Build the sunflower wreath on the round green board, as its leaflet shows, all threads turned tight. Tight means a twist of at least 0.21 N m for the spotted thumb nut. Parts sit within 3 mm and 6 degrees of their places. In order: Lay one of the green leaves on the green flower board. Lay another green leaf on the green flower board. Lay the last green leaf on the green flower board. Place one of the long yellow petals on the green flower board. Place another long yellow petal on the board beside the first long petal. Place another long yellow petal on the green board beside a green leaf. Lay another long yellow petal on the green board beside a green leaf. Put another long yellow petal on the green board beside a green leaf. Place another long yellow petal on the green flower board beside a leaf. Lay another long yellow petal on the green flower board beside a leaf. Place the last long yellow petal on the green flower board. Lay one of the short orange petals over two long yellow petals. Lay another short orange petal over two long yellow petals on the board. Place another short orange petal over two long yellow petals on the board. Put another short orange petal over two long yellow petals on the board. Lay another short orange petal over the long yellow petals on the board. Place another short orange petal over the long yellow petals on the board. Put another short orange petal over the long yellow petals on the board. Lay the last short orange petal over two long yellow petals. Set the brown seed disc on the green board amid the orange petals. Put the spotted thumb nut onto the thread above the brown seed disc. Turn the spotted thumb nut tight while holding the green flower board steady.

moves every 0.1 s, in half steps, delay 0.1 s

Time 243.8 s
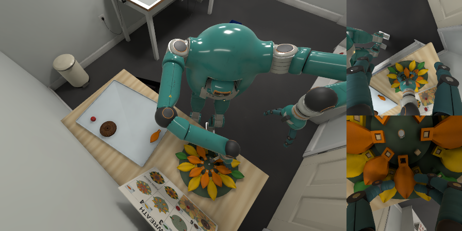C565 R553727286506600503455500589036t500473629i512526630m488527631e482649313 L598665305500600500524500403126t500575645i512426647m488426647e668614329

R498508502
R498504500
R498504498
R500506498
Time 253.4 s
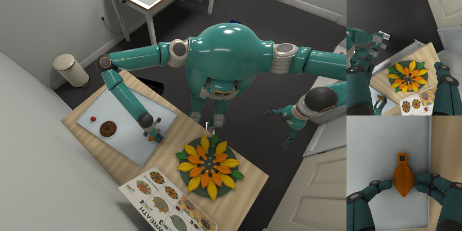C565 R456732319500600500580500440045t500469630i512531631m488530630e417634370 L598665305500600500524500403126t500575645i512426647m488426647e668613329

hold
R502502502500502500500e497508505
R500502502500504500500e493524515
R499508504e493526513
R498512502500502500500e496522507
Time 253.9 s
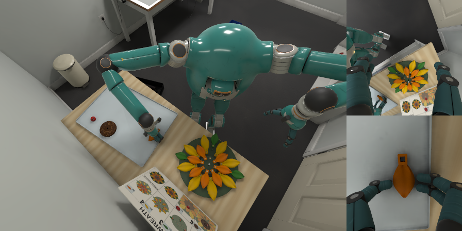C565 R456733320500600500579500439045t500469630i512531631m488530630e416637371 L598665305500600500524500403126t500575645i512426647m488426647e668614328

Re497514503
hold
hold
Rt500499500
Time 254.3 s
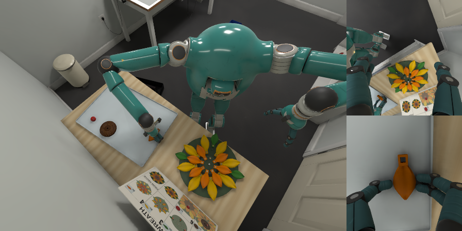C565 R456734320500600500578500438045t500469630i512531630m488530630e415639372 L598665305500600500524500403126t500575645i512426647m488426647e668614329

Rt500505499i500496500m500496500
Rt500506499i500495500m500495500
Rt500506500
Rt500499500i500499500m500501500
Rt500501499m500499500
R500504500t500502498i500498499m500497499
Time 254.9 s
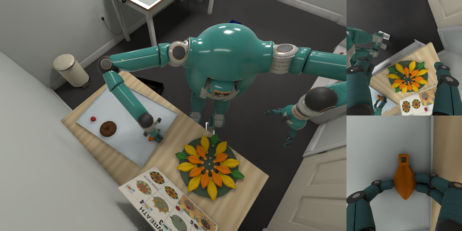C565 R456734320500600500578500438040t500471630i512528630m488529630e415639372 L598665305500600500524500403126t500575645i512426647m488426647e668614329

Rt500503499
Ri500498500
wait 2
R500490500
R502474500
R511456496500496500500i500498500
R522448495500488500500t500503500
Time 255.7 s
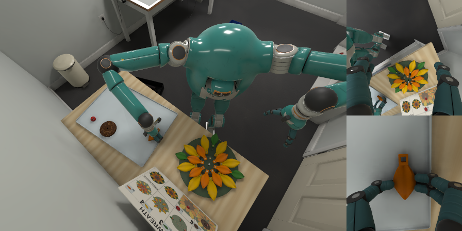C565 R456732320500600500578500438038t500472629i512527630m488527630e415638373 L598665305500600500524500403126t500575645i512426647m488426647e668614329

R533454491500456500500m500498500
R542466489502422500500i500498499m500497500
R548476486502402500500
R553480485500394498500t500503499e513504462
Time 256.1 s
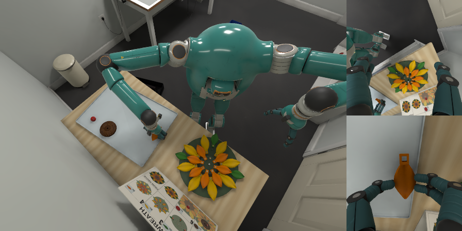C565 R462722318500600500594500465036t500473629i512526630m488527630e416636371 L598665305500600500524500403126t500575645i512426647m488426647e668614329

R556486486500390498500e514506458
R556492486500388500500e517512453
R559500485502390500500e520518447
R562498481500390500500e525516446
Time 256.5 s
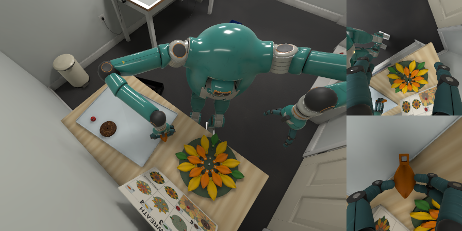C565 R474719316500600500590500543036t500473630i512526630m488526630e419639362 L598665305500600500524500403126t500575645i512426647m488426647e668614328

R566500482500390498500e529518443
R570502483500388498500e534518440
R574500482500388500500e541516436
R579500479500390500500e548516433
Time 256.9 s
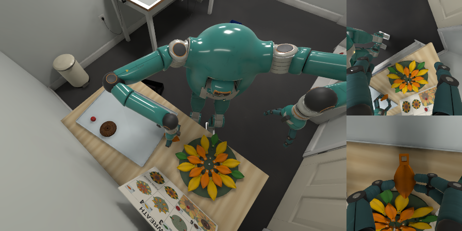C565 R488719312500600500530500595036t500473630i512526630m488526630e425642349 L598665305500600500524500403126t500575645i512426647m488426647e668614328

R585502478500388500500e557516431
R594502476500388498500e567516429
R605506473498390498500e585518425
R617516471500392500500e597522424
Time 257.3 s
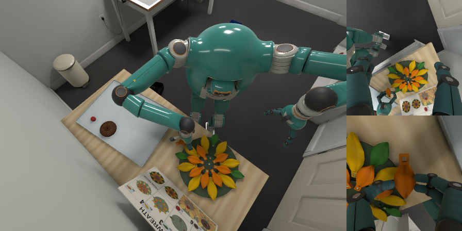C565 R506719307500600500451500587036t500473630i512526630m488526630e438645335 L598665305500600500524500403126t500575645i512426647m488426647e668613329

R615520471498410500500e602522433
R603522472500432500500
R576522481500460500500
R550516487498482498500
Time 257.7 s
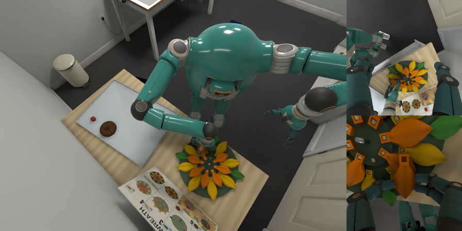C565 R530723301499600500407499538036t500473630i512526630m488526630e459650320 L598665304500600500524500403126t500575645i512426647m488426647e668613329

R524512495
R507510497
R498506500
hold
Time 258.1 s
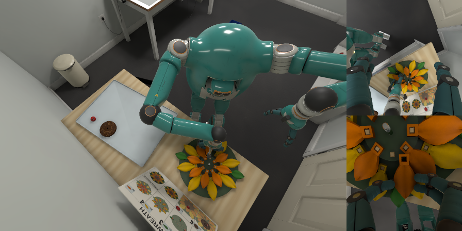C565 R537726300500600500405500530036t500473630i512526630m488526630e465653318 L598665305500600500524500403126t500575645i512426647m488426647e668613329

hold
hold
hold
R512500492504498499500
R522500485506496499500
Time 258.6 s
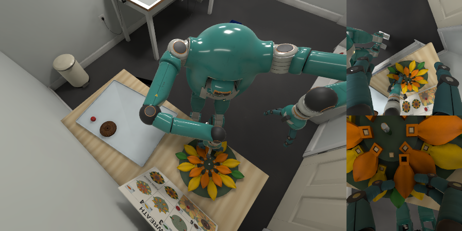C565 R536726300500600500405500531036t500473630i512526630m488526630e465653318 L598665305500600500524500403126t500575645i512426647m488426647e668613329

R522500483506496499500t500503498i500498501m500497499
R517502488505498497500
R510506494
R504510501
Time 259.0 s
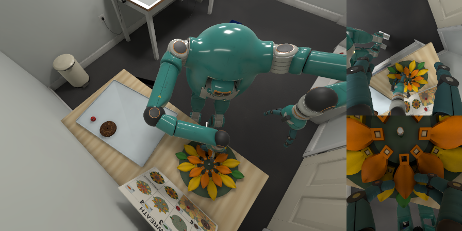C565 R541726297501600504404500528036t500473629i512526631m488526630e469654316 L598665304500600500524500403126t500575645i512426647m488426647e668613329

R500510502
R498506500
R498504498
R500506498
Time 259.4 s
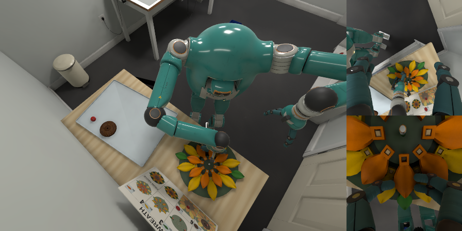C565 R541728297502600504404501528036t500473629i512526631m488527631e470655316 L598665305500600500524500403126t500575645i512426647m488426647e668613329

hold
R500502500
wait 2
Rt500502499i500499499m500498499
Rt500501500i500499500m500499500
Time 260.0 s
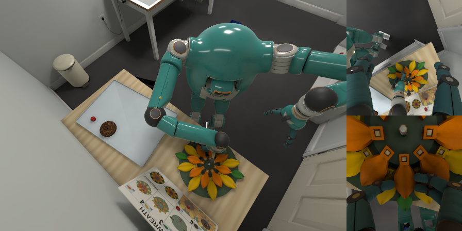C565 R541729296502600504404501528036t500473629i512526631m488526631e470655316 L598665305500600500524500403126t500575645i512426647m488426647e668613329

Rt500498500i500502500m500502500
R500498500t500497500i500503500m500503500
Rt500497500i500503500m500503500
hold
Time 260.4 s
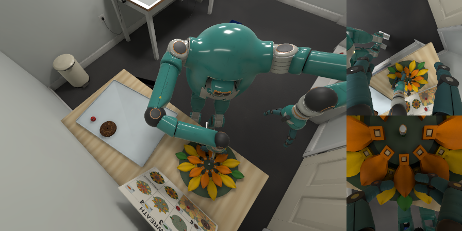C565 R541729296502600504404501528040t500471629i512528631m488528631e470655316 L598665305500600500524500403126t500575645i512426647m488426647e668613329

hold
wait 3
R500488500495500503500t500495503i500507505m500507505
R500472502491500504500t500491511i500512514m500511515
R493454503t500479515i500518513m500518513
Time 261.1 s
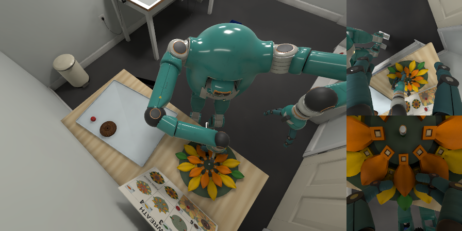C565 R541728296501600503404500528045t500469630i512531633m488531632e470655316 L598665305500600500524500403126t500575645i512426647m488426647e668613329

R480444506t500474512i500525509m500525509
R450438511500500500500t500475506i500524503m500524503
R417444520t500484501
R389462526t500492500
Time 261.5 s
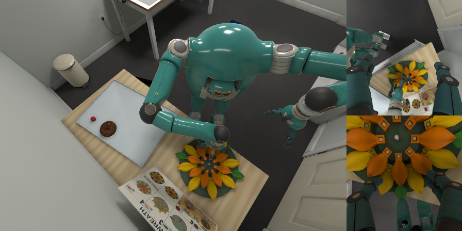C565 R536716298500600500404500528101t500441646i512559647m488559647e464647318 L598665304500600500524500403126t500575645i512426647m488426647e668613329

R372482530502502500500
R367494533e389474581
R365498533500502500500e397472593
R368500531500502500500e407474602
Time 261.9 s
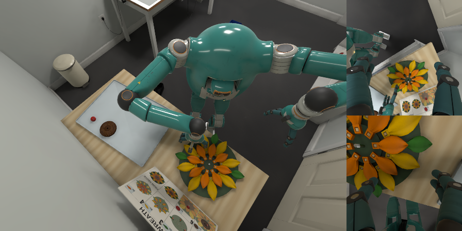C565 R510711304500600500404500529116t500433646i512566646m488566647e441641332 L598665305500600500524500403126t500575645i512426647m488426647e668613329

R366500531
R363500532502502502500
R365500533
R365500533500502500500
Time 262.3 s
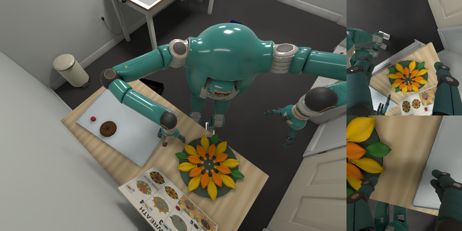C565 R481711310500600500405500530116t500433646i512566646m488566647e423636355 L598665305500600500524500403126t500575645i512426647m488426647e668613329

R366500531500504500500
R366500531
R368500531
R366498531500502502500
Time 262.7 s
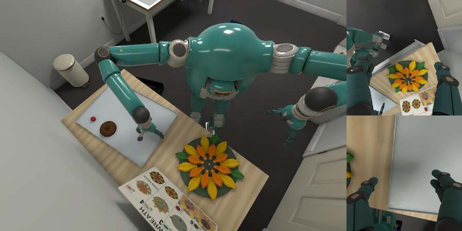C565 R453711317500600500405501532116t500433646i512566646m488566647e416629378 L598665305500600500524500403126t500575645i512426647m488426647e668613329

R363498532
R365500533500502500500
R367502533
R368510531
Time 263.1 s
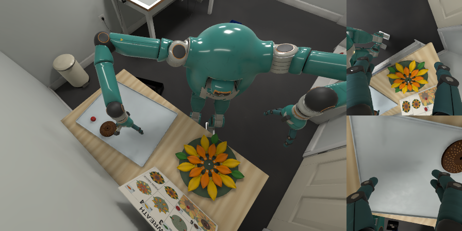C565 R424711324501600500406501534116t500433646i512566646m488566647e416623393 L598665305500600500524500403126t500575645i512426647m488426647e668613329

R370516532502502502500
R383522529
R400524524
R427522516
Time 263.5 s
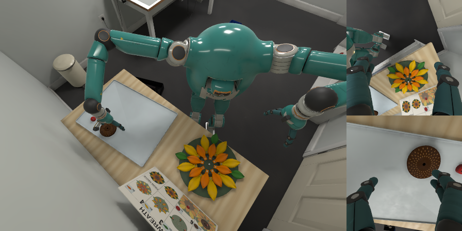C565 R399714330500600500406500535116t500433646i512566646m488566647e416623395 L598665305500600500524500403126t500575645i512426647m488426647e668613329

R452518512
R476514505
R493510503
R500506500
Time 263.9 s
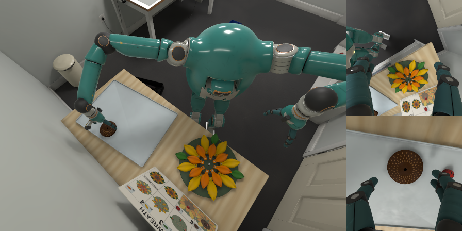C565 R385719333500600500406500535116t500433646i512566646m488566647e415625392 L598665305500600500524500403126t500575645i512426647m488426647e668613329

hold
hold
hold
hold
R497522493
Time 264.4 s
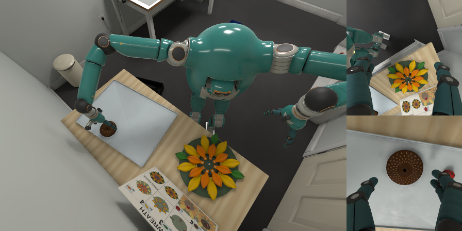C565 R385719333500600500406500535116t500433646i512566646m488566647e415626392 L598665305500600500524500403126t500575645i512426647m488426647e668613329

R494546490
R495550493
R495538495
R498526498
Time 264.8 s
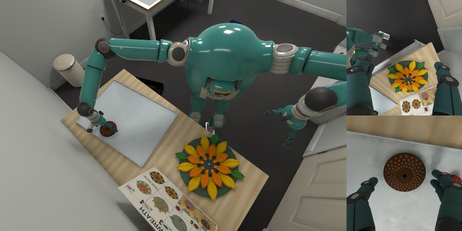C565 R384727332500600500406500535116t500433646i512566646m488566647e414630389 L598665304500600500524500403126t500575645i512426647m488426647e668613329

R500518500
R500508500
hold
hold
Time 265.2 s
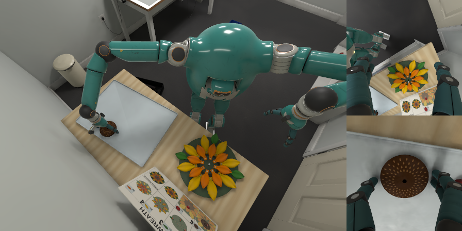C565 R384731331500600500406500535116t500433646i512566646m488566647e414632387 L598665305500600500524500403126t500575645i512426647m488426647e668613329

Rt500505500i500495500m500495500
hold
Ri500495500m500495500
Rt500503500i500495500m500495500
Rt500503500i500495500m500495500
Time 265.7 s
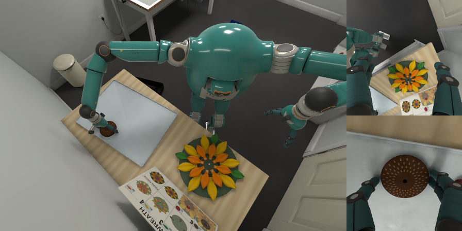C565 R384730331500600500406500535107t500437646i512561646m488561647e414632387 L598665305500600500524500403126t500575645i512426647m488426647e668613329

Rt500503500i500494500m500495500
R500502500t500504500i500494500m500495500
Rt500504500i500494500m500494500
Rt500500501i500499500m500499500
Rt500504501i500497501m500497501
Rt500508501i500494501m500495501
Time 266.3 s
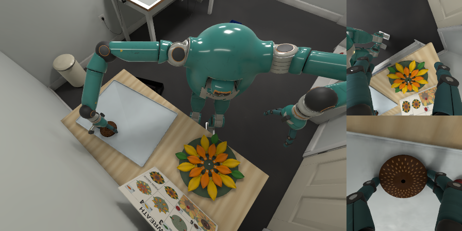C565 R384730331500600500406500535100t500439646i512555646m488556646e414632387 L598665305500600500524500403126t500575645i512426647m488426647e668613329

Rt500511501i500492501m500492501
hold
Rt500510501i500490501m500490501
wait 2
R500490500
R502474500
R505452497
R514436493
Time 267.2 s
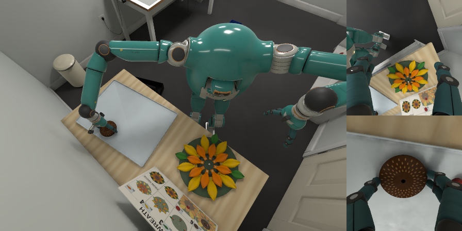C565 R384728331500600500406500535098t500440646i512554647m488555647e414631388 L597665304500600500524500403126t500575645i512426647m488426647e668613329

R540426485500492500500
R572428473500484498500
R601448464500470498500
R621472456500460500500
